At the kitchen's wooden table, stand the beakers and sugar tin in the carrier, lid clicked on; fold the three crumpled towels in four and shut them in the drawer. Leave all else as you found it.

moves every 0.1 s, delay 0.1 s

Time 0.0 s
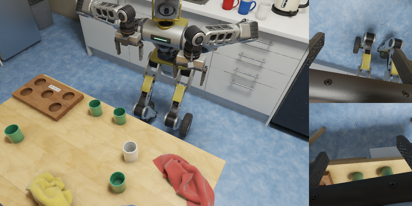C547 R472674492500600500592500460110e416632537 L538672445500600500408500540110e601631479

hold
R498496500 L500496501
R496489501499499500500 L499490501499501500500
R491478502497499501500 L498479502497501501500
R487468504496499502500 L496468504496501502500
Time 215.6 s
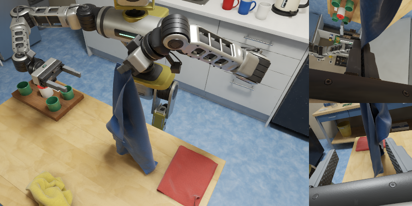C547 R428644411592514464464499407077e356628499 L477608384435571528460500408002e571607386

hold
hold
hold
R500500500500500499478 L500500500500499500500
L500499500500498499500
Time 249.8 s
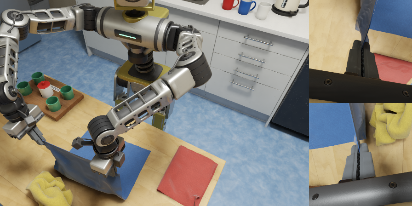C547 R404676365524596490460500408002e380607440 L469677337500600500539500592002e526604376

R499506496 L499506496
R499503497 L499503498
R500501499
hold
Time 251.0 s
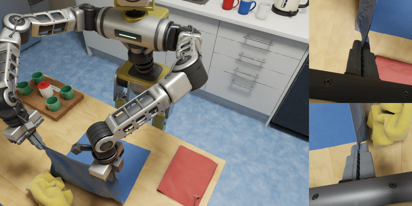C547 R404679364524596489460500408002e381608439 L468679336500600500539500592002e525605376

R503499508499500500500 L503499508499500500500
R505498512498500501500 L505498512498500501500
R506498515498500502500 L506498515498501501500
R507499517497500502500 L507499517497501501500
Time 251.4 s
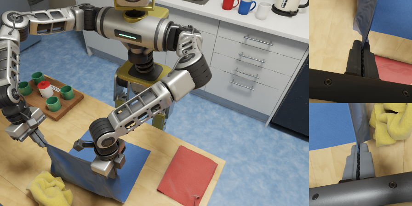C547 R405678367524596488460498408002e378606442 L469678339499600498539502592002e529603376

R507500519496500502500 L509500520496500501500
R508502522496499502500 L509502522497500502500e522494503
R509504522497499501500 L509505523497501502500e522500502
R509508522497500501500 L509508522497501502500e519501502
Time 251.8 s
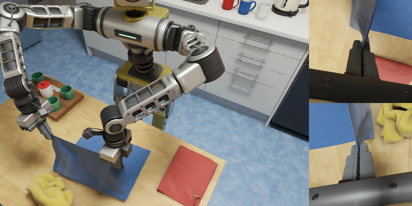C547 R408678375520596483460492409002e374601449 L473678347497600493540508592002e537599378

R509510522497500501500e490500514 L508509521496500501500e515498503
R509510521496500502500e489505513 L509510521496500501500
R508511520496500502500e489509512 L508511521497500501500e514503501
R508512520497500501500e489511511 L508512520497500502500e515510500
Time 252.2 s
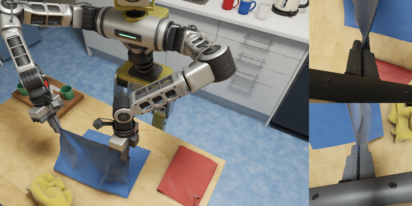C547 R412682385518596478460486409002e370601455 L477682357495599487540514591002e544598379

R508514519497500501500e491512510 L508514519496500502500e514513499
R507516518496500502500e493510507 L508516517496500501500e512516498
R507517517496500502500e494512506 L507517516497500501500e510518497
R507518516497500501500e493515505 L507519516497500501500e509518498
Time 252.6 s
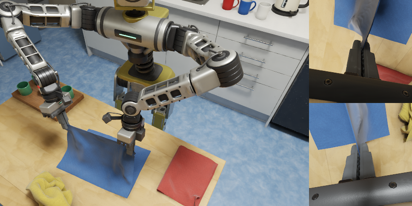C547 R416688393516595472461480410002e366606459 L481688365492598482539520590002e550603378

R507519516497500501500e495515504 L506519517497501502500e514532498
R506519515496500502500 L505519516496500502500e522555500
R506519514496499502500e496517503 L506519514496500501500e522564505
R505519513497500501500e494523505 L507520512496500501500e517554508
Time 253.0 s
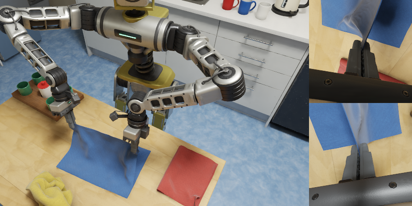C547 R420698401513593467462474411002e363614461 L484698373490597477539526588002e559626378

R504521513497500501500 L506521512496500501500e513546511
R505521512497500501500 L505521511497500502500e511540513
R505520510497500501500 L505521510497499502500e509533513
R504519509497500501500 L503520509497500501500e506527511
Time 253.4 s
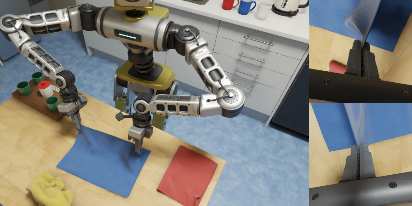C547 R422706406512592463462470413002e362623462 L486706378488595472538531587002e564643383

R502517508497500501500 L502517508497500501500e504522510
R502513506498500501500 L502513506e503515508
R502509504e499513503 L502509505e503510506
R501505502e499510504 L501505502
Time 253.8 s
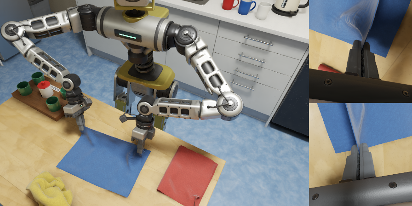C547 R423713409511591460462466414002e362627462 L487713381487594469537534586002e565650386

L500502501
hold
hold
hold
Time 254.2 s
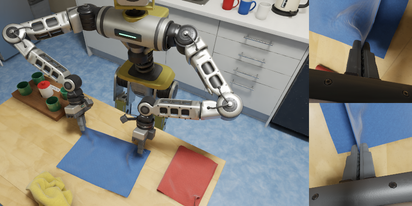C547 R423714410511591460463466414002e362630463 L488714381487594469537534586002e566651387

L500500500499500500500
hold
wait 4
R500503501 L501502501
R501507502499500500500 L502506502
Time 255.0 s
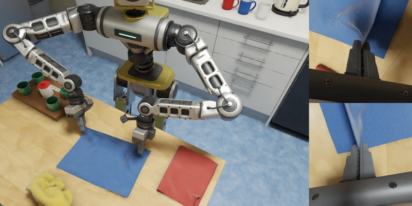C547 R423714409511591460463466414002e362630463 L488714381487594468537534586002e566651387

R502509502 L502508503
R502510502 L502509503e503509505
R502509502 L502509503
R502508503 L502507503
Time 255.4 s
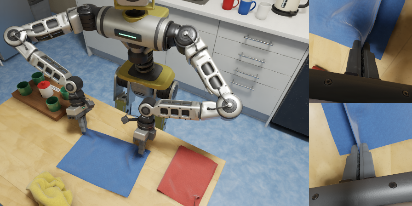C547 R424717410511591459463466414002e363633463 L488717383486594468537534586002e566653388

hold
L501501500
hold
hold
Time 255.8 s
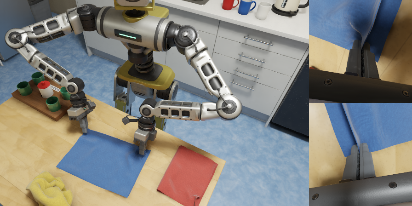C547 R425720411511591459462466414002e363635463 L489719383486594468537535586002e567654389

hold
R500500500500500500531 L500501500500500500531
hold
hold
hold
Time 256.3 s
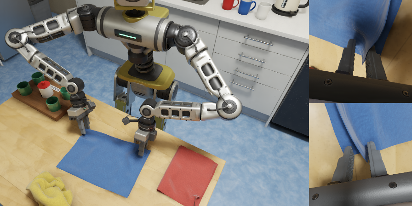C547 R424719411511591459462466414033e363635463 L489719383487594468537534586033e567654389

hold
hold
hold
R501500504 L502499504
R502498508 L504497507e505503505
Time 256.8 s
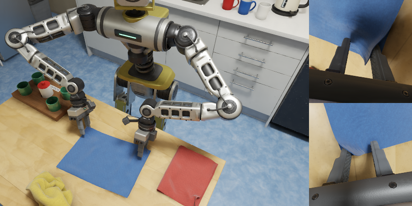C547 R425720411511591459463466414033e363635463 L489719384486594468537534586033e567654389

R503496510e497506508 L505496509e507504507
R503494511500499501500e497506509 L505494510500501500500e507502505
R502491510502497502500e498498504 L504491509502503499500
R500487508505495503500 L504488507503505498500
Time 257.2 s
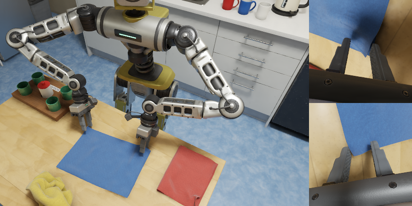C547 R426718416510591460464466413033e362636466 L491717388486594469539534586033e569655391

R499485505507494503500 L504485504504507497500
R499483504507493503500 L503483502504508496500
R498482503507493503500 L502482501504508495500
R497482503507493504500 L502482501505508495500
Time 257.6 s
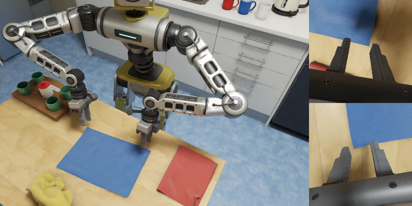C547 R425710418510595470474473407033e362630465 L493710389488596476549527583033e570652390

R497483502507493504500 L502483501505508496500
R498484502506494503500 L502485501504508497500
R498487501505496502500e501485497 L502488501503506497500
R498491501503497502500e502489497 L502490500502503498500
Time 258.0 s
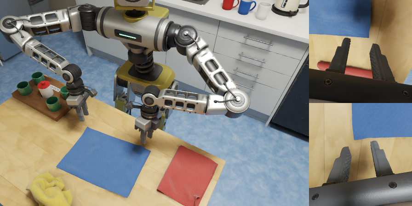C547 R424702419507598480485482403033e362620462 L494702390492598484561518577033e570647388

R499495501e502495498 L501494500
Re500498500
hold
hold
R500499499501499500517 L496499498500502499517
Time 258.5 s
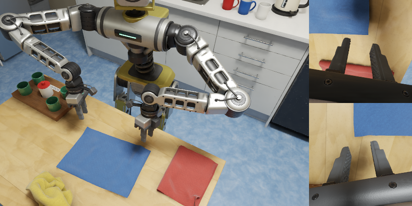C547 R424701419506598481486483403033e363619462 L494701390492598484562517577033e570646387

R500498499501497500500 L493498496500504499500
R500497499501495501500 L489496493500506499500
R501496499502493501500 L485494491500508498500
R501494498503490501500 L481493489500511496500
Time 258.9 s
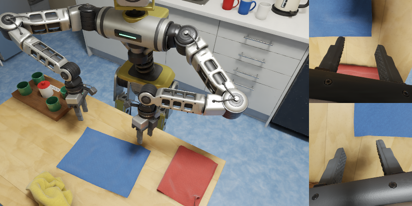C547 R424700419507598484492484402050e363617461 L491700388493599485567516572050e565646384

R500493499504488501500 L477492487500514495500
R500492499504486501500 L474491486500516495500
R501492498504485502500 L472490485500517496500
R501492498504485502500 L472489484500517496500
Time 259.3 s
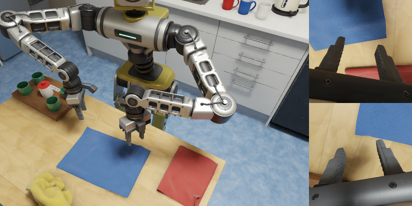C547 R424697418508599490508489401050e364615460 L482697383497599486580511559050e555645380

R501491498504485502500 L472489484500517495500e467488489
R500492499504485502500 L471490484500517495500
R500492499504486501500 L470490485500517495500
R500492498504486501500e505492494 L468491487499517496500
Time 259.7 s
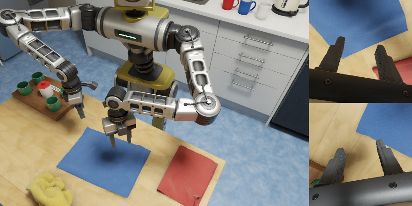C547 R425694418506600497531496405050e366612457 L469692376500599487593504536050e540641376

R500493498502485501500 L466493490499516497500
R501495498500485501500 L464495493498515498500
R501495498499485500500 L462496495497515498500
R500496498498485500500 L460497496497515499500
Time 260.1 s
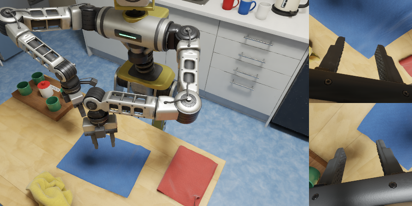C547 R425691417505600502551499414050e367610455 L454689372503599485599499512050e524638375

R500496498498485500500 L459497497498515499500
R501496497498484499500 L460498498497515499500
R501496497498484499500 L460498498497515499500
R501496498498485499500 L460498498497515499500
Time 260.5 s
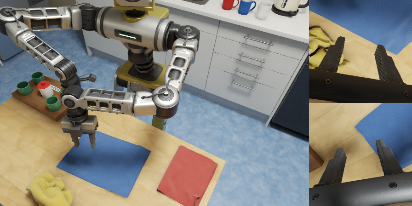C547 R425689416505600500572496431050e367610456 L434688371501598480599496486050e504635380

R501496498498485500500 L460498498497515499500
R500497498498486500500 L462498498497514499500
R500497498498487499500e500496502 L465498498498513500500
R501497499498489499500 L471499499498511500500
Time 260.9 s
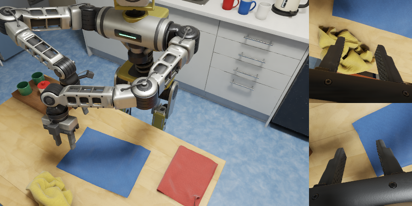C547 R425687415506600498586494449050e367609457 L417687370498597477593493465050e489632388

R501498499499491500500 L477499499498509500500
R501499499499494500500 L483499499499506500500
R500499500500497500500 L488500499499503500500
R500499500500498500500 L494500500
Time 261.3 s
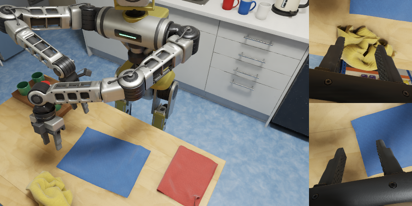C547 R425686414507600497591493459050e367608457 L408686370496597476588492454050e481631395

hold
hold
L500500499
hold
